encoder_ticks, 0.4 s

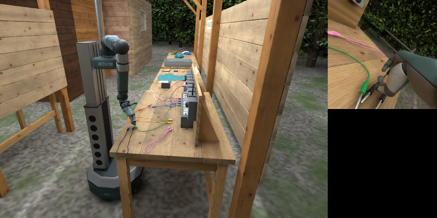R joints 57 85 112 -72 8, 316 -365 881, 24 -22 -95, 42 -86 30, 8, tips 17 31 106, 18 63 108, 6 43 75. Torso joints 915. Base. Camera 622 -1512 1509, -8 92 -39, 100 9 1
2701,3012,3327,1227,2139,8,17,31,106,18,63,108,6,43,75,915,0,0,2048

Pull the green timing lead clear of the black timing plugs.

2658,3001,3311,1261,1728,7,17,31,106,18,63,107,6,44,74,915,0,0,2048
